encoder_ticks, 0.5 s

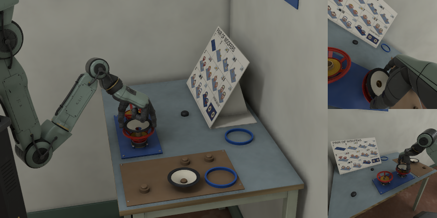R joints 26 0 134 -23 -103 28, 423 -240 91, -1 1 -100, 41 -91 -1, 67, tips 19 -1 148, 19 116 150, 8 54 78, -13 50 71. Torso joints 590. Base. Camera -947 -1022 999, 79 39 -48, 42 -91 -5
2348,2048,3571,1785,870,2366,67,19,-1,148,19,116,150,8,54,78,-13,50,71,590,0,0,2048

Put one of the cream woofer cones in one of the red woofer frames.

2347,2038,3565,1786,885,2373,52,20,6,149,20,109,151,8,54,78,-13,50,70,590,0,0,2048
